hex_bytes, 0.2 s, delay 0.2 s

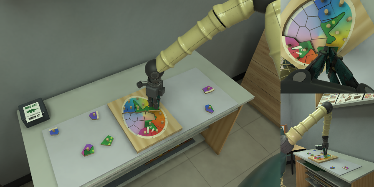R 53 851 745, 1 100 0, 49 -1 87, 5. Camera 944, -1 72 69, 100 2 0

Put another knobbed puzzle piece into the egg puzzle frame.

8197AB86E7FA7FA7C3F15
